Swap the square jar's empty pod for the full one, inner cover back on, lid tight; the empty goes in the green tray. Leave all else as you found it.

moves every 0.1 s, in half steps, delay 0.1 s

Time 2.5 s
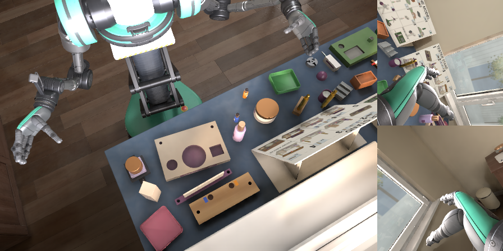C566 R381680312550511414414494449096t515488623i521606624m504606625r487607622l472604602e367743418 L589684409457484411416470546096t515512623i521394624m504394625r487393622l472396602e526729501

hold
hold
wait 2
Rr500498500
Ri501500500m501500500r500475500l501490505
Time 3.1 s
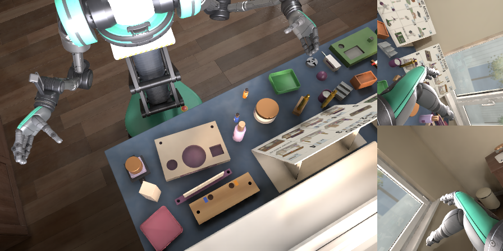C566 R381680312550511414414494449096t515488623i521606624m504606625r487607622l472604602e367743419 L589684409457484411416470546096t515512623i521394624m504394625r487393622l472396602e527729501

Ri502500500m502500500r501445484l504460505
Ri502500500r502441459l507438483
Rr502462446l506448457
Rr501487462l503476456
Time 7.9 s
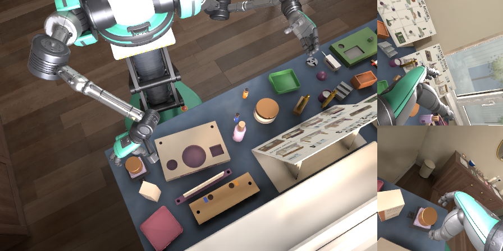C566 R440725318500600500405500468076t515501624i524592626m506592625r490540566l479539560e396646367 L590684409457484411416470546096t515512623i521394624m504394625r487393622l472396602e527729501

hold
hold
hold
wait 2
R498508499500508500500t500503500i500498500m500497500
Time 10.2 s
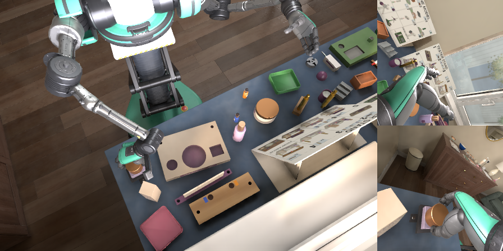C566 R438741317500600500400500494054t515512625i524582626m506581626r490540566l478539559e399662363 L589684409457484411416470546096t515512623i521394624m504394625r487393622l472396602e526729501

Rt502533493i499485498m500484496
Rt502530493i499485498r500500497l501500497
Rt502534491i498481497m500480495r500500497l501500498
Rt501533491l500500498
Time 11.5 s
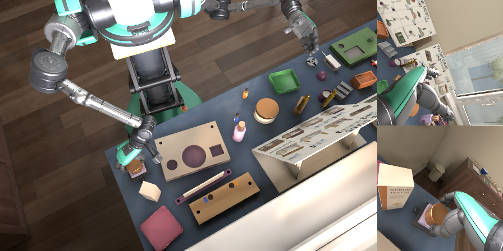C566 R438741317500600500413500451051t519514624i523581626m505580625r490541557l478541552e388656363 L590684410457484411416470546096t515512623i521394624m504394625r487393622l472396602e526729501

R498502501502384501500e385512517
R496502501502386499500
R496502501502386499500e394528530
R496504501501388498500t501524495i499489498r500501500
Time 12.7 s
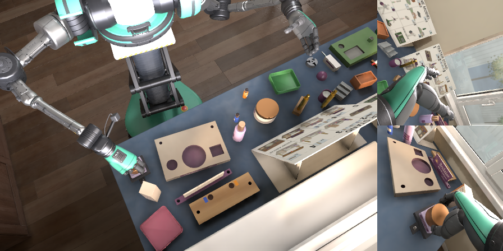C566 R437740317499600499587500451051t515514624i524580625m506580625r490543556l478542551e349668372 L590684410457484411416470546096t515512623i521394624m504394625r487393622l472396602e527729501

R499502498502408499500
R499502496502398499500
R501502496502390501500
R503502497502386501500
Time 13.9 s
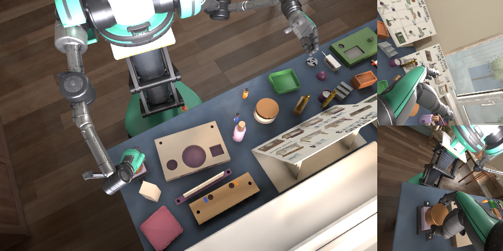C566 R438740316501600500509500600052t517514624i524582626m506581626r490543556l478542551e403681363 L590684410457484411416470546096t515512623i521394624m504394625r487393622l472396602e527729501

R500500500500500500500t500498500i500501500m500501500
Rt500497500i500501500m500501500
Rt499493500i499505500m500505500r500499502l500499501
R502500501t499494500i499505500m500505500l500498504
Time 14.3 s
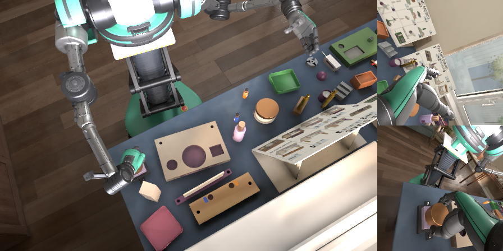C566 R438740316500600500507500600058t517512625i525585626m506584626r490543556l478542551e403681363 L590684409457484411416470546096t515512623i521394624m504394625r487393622l472396602e527729501

Rt499496500r500498506l501497504
Rt499499500i500499500m500500499r500499504l501499505
hold
Rt499501500r500500502l500500502
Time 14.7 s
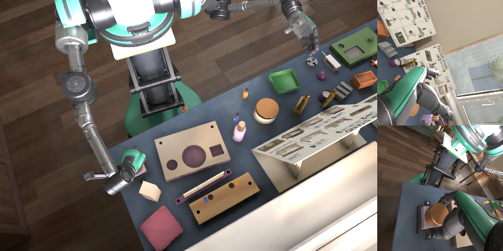C566 R438740316500600500508500600068t516506625i524589626m506588626r490541561l479539555e404681363 L590684409457484411416470546096t515512623i521394624m504394625r487393622l472396602e527729501

Rr500500502l500500502
Rr500500502
Rr500500502l500500502
R498500499500506500500t500498500i500502500m500502501r500500502
R498500499500530500500e457494492
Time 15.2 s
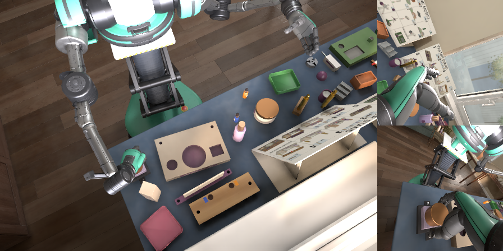C566 R438740316500600500508500600066t515507625i524587626m506587625r490541564l478539559e403681363 L590684409457484411416470546096t515512623i521394624m504394625r487393622l472396602e527729501

R496500499500558500500r500499501
R494500500500586500500
R494500500501604498500l501500500e356498502
R496500501501612498500
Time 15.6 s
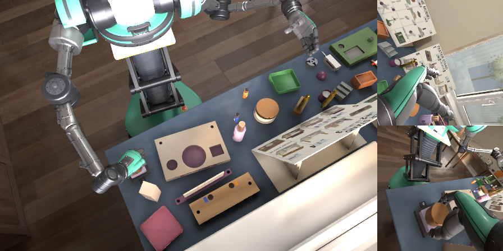C566 R437741316499600500553501585069t515505625i524589626m506589626r490540566l478539559e388681361 L590684409457484411416470546096t515512623i521394624m504394625r487393622l472396602e527729501

R495498503501616498500
R497498503499616498500e372486538
R497498503499612498500
R499500504499600498500e425464535
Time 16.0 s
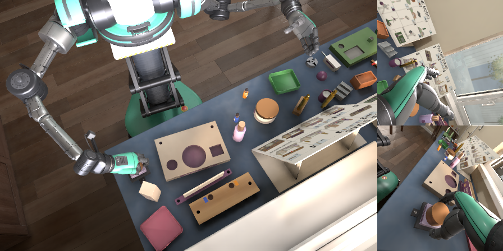C566 R437740316498600500598502519069t515505625i524589626m506589626r490540566l479539559e360679366 L590684409457484411416470546096t515512623i521394624m504394625r487393622l472396602e526729501

R499498502499590498500 L500498500
R499498502499582498500
R501500502498576499500
R501498502500574500500e496458505
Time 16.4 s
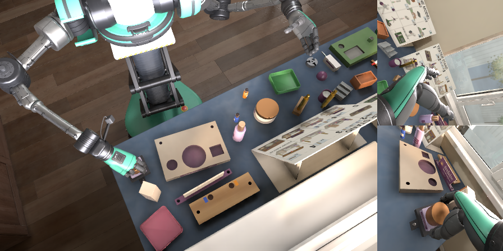C566 R436740316499600500593501462069t515505625i524589626m506589626r490540566l479539559e348672372 L590684409457484411416470546096t515512623i521394624m504394625r487393622l472396602e527729501

R501498502500574500500
R501498502500578500500
R502500501498582499500
R502500499498590501500e542494477
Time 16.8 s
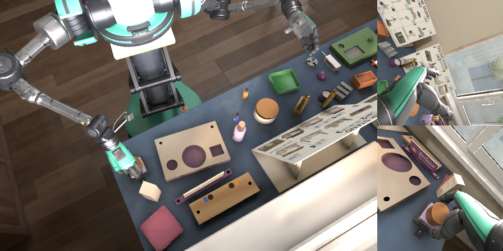C566 R437740317500600501560501420069t515505625i524589626m506589626r490540566l479539559e349666372 L590684409457484411416470546096t515512623i521394624m504394625r487393622l472396602e526729501

R502500499499602502500
R502498499499612502500
R502498499499616502500e594504465
R502498501499616502500
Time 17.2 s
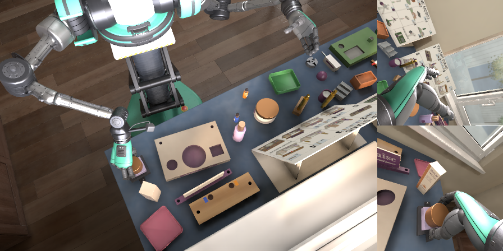C566 R437740317501600500492500400069t515505625i524589626m506589626r490540566l479539559e360666366 L590684409457484411416470546096t515512623i521394624m504394625r487393622l472396602e527729501

R502498501499616502500e603514476
R501500502501612502500t500501500m500499500
R504498501501608502500t500505500i500498500m500497499
R503500503502596501500t500501500i500501500m500500499e578528496
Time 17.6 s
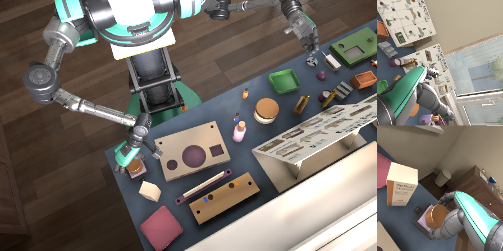C566 R437740316501600499416500446069t515505625i524589626m506589626r490540566l479539559e380669361 L590684409457484411416470546096t515512623i521394624m504394625r487393622l472396602e527729501

R501500504502578501500t500505500i500498500m500497500e563512499
R499500504502552501500t500498500i500499500m500500501e541498501
R499500502502526501500
Rm500501500
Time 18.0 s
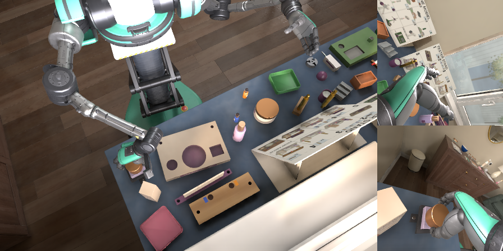C566 R437740317500600500400500493064t515508625i524588626m506587626r490540566l479539559e392672361 L590684409457484411416470546096t515512623i521394624m504394625r487393622l472396602e527729501

hold
Rt500504500i500496500m500495500
Rt500510500i500491500m500495500
Ri500495500m500495500
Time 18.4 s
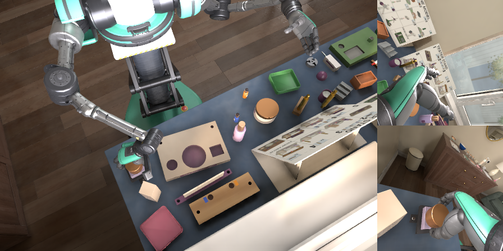C566 R438740317500600500400500494062t515508625i524585626m506585626r490540566l479539559e393672361 L590684409457484411416470546096t515512623i521394624m504394625r487393622l472396602e527729501

Rt500504500i500496500m500495500
Rt500503499m500497499
Rt501517498i499491499m500492498r500501498l500500498
R500498500t502530494i499485498m500487496r500500497
Rt502531494i499484498m500486497r500500497l501500497
R500498500500486500500t502529494i499484498m500486497r500500497
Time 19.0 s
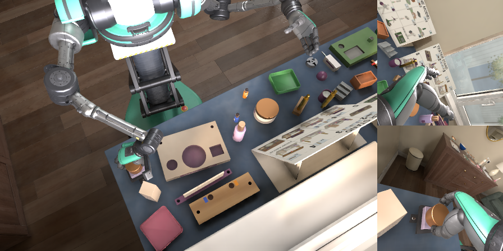C566 R438740317500600500400500494052t515514624i524581626m506580625r490540564l479539558e393672361 L590684409457484411416470546096t515512623i521394624m504394625r487393622l472396602e527729501

R498498499500460500500t502525495i498485498m500487497r500500497l501500498
R498498499500434500500t502521496i498488498m500489498r500500497l500500498e456474500
R498500499500410500500t502519497i499489498m500491498r500500497l500500498
R498500499500394500500t501517498i499491499m500492499l500500498
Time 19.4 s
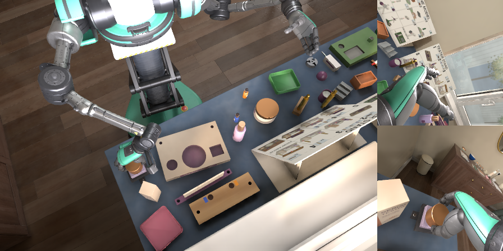C566 R438740317500600500405500468051t515513624i524580625m506580625r491540561l479539555e388669361 L590684409457484411416470546096t515512623i521394624m504394625r487393622l472396602e527729501

R498500501500388500500t501516498i499492499m500493499r500501497l500501498e413470512
R498500499500388500500t501515498m500494499l500501498
R498500499500388500500t501514498
R498500499501386498500i500493499r499501499l500501499e403494532
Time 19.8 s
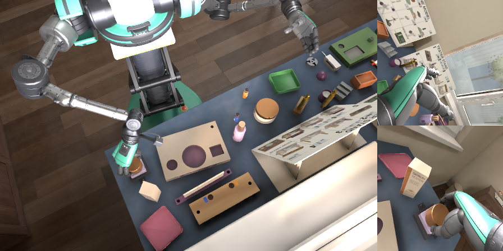C566 R438740317500600500457500410052t515513624i524580625m506580625r491541557l479540552e371664363 L590684409457484411416470546096t515512623i521394624m504394625r487393622l472396602e527729501

R498502501502386499500t500516498i500492499
R498500501501394498500t500517498m500494499r499501499l500501499
R498502501501408498500i499491499m500493499r500502499e454498524
R498502501502418499500t499516498
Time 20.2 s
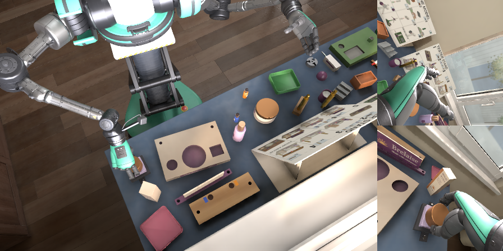C566 R437740317499600500527501404052t516513624i524580625m506580625r490541557l478541551e353664370 L589684409457484411416470546096t515512623i521394624m504394625r487393622l472396602e526729501

R498502499502426499500e487494509
R498502499502430499500
R498500499501434498500e492538500
R498502499502432499500e492562498
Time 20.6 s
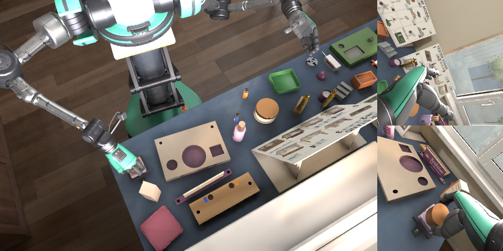C566 R437740317499600500580501440052t515514624i524581625m506580625r490543556l478542551e350663372 L590684409457484411416471546096t515512623i521394624m504394625r487393622l472396602e526729501

R498502499502426499500
R500500500502418499500
R500500500502412501500
R500500500502400501500
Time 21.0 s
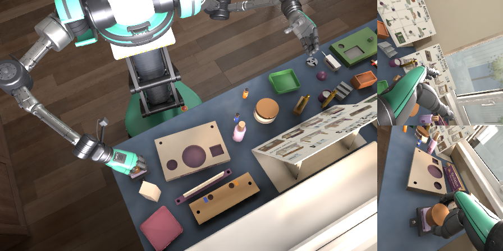C566 R437740317500600500598500482052t515514624i524581625m506581625r490543556l478542551e351674370 L590684409457484411416470546096t515512623i521394624m504394625r487393622l472396602e527729501

R500500500500390500500e597520461
R500498500501386498500t501514498
R500498500500386500500
R500498500499390502500
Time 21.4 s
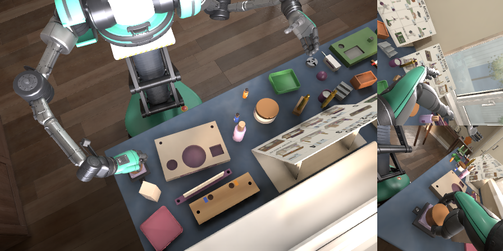C566 R437740317501600500579500561052t515514624i524581625m506581625r490543556l478542551e370679363 L590684409457484411416470546096t515512623i521394624m504394625r487393622l472396602e527729501

R500496500499402502500
R500496500499422502500
R500496500499444504500t500510499i499495500m500496499
R498496501499470504500t500502500i500499500m500499500
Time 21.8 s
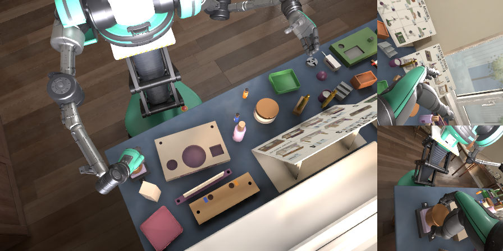C566 R437740317502600501521499598052t515513624i524580625m506580625r490543556l478542551e394680362 L590684409457484411416470546096t515512623i521394624m504394625r487393622l472396602e527729501

Rt500499500i500501500m500501500
R498498499t500499500i500502500m500502500
Rt500499500i500503500m500503500
Rt500498500i500503500m500503500
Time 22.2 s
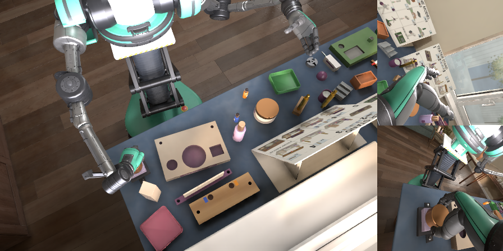C566 R437740317500600501508499600056t515511624i524582625m506581626r490543556l478542551e400680362 L590684409457484411416470546096t515512623i521394624m504394625r487393622l472396602e527729501

Rt500495500i500504500m500505500r500498502l500499502
Rt500496500r500499504l500499503
Rt500498500r500497505l501497504
Rr500499506l501499505
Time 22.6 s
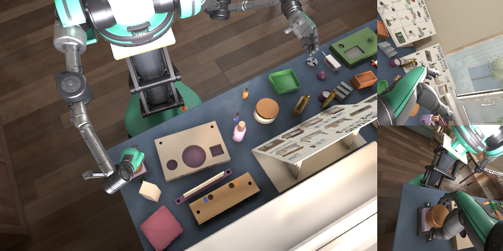C566 R437740317500600500508500600064t515507624i524586625m506586625r490541558l478541552e400680362 L590684409457484411416470546096t515512623i521394624m504394625r487393622l472396602e527729501

R500500500500510500500t500498500i500503500m500503500r500500504e488492499
R500500500500536500500r500500504l500500503
R498500499500564500500
R498502499500590500500r500500502l500500502
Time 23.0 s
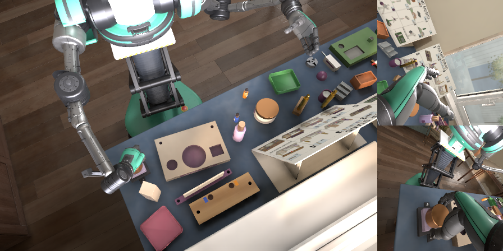C566 R437740317500600500519500598068t515505624i524588625m506589625r490541564l479539557e396679362 L590684409457484411416470546096t515512623i521394624m504394625r487393622l472396602e527729501

R498500499499606498500e362494508
R499498502499614498500r500500501
R499498502501616498500
R499500502501616498500e385482540
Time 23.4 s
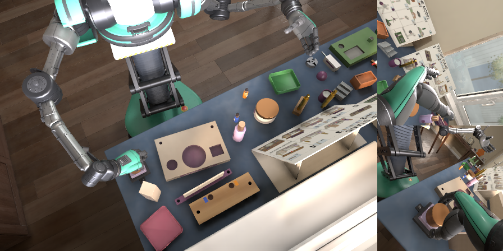C566 R437740316499600499579501562069t515505624i524589625m506590625r490540566l479539559e370678363 L589684409457484411416471546096t515512623i521394624m504394625r487393622l472396602e527729501

R500498500499610498500
R499498502499596498500e435460531
R502498501499584498500
R500498500499578498500
